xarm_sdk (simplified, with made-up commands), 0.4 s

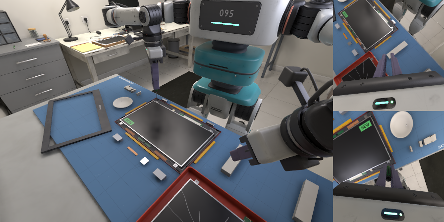R 321 -190 99, 0 0 -100, -66 -75 0, 13. L 493 212 118, -30 -40 -87, -80 60 0, 16. Base. Camera 793 226 443, -63 -48 -61, -59 80 -2
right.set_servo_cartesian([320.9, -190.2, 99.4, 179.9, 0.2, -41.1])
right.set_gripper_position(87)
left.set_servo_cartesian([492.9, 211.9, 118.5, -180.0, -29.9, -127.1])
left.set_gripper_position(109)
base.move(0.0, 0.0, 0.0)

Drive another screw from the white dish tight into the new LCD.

right.set_servo_cartesian([319.9, -191.1, 96.4, 180.0, 0.0, -93.1])
right.set_gripper_position(0)
left.set_servo_cartesian([493.4, 211.6, 118.6, -180.0, -29.8, -127.1])
